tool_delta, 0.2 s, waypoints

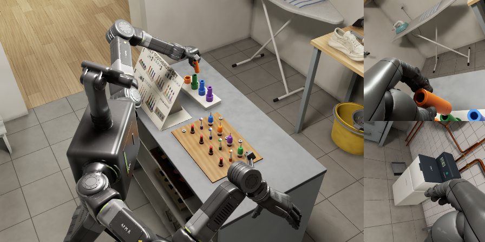R 249 1008 660, 0 100 0, 99 0 -11, 96, tips 15 -12 123, 21 106 124, 4 106 125, -13 107 122, -28 104 102. L 38 1173 1713, 17 95 25, -47 30 -83, 19, tips 15 -30 124, 24 -64 125, 7 -64 125, -10 -42 56, -22 -42 51. Base. Camera 1398, -2 68 73, 100 3 0

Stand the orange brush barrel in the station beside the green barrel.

R500500500500500500500 L472487511500497484485t502482495i499508498m500510496r500500500l500500500 B500500500
